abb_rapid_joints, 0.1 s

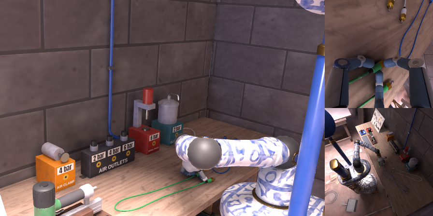R joints -76 80 -76 128 59 42 110, 418 -64 10, 8 -64 -77, -82 -48 31, 26, tips 0 -20 131, 18 11 133, -18 12 132. Torso joints 535. Base. Camera -313 1124 693, 60 -75 -28, -77 -64 6
MoveAbsJ [-75.8,79.7,-76.5,128.1,59.4,41.8,110.0], vmax, fine, tool0;
g_MoveTo 25.5;
Set_thumb [0.0,-20.0,131.5];
Set_index [18.3,10.6,132.6];
Set_middle [-17.6,11.7,132.4];
Set_torso [534.6];
Set_base [0.0,0.0,0.0];

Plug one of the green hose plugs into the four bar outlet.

MoveAbsJ [-75.8,80.1,-76.0,128.0,59.5,41.6,110.0], vmax, fine, tool0;
g_MoveTo 16.3;
Set_thumb [0.0,-16.2,132.6];
Set_index [14.4,7.6,132.6];
Set_middle [-13.8,8.4,132.4];
Set_base [-0.1,0.0,0.0];
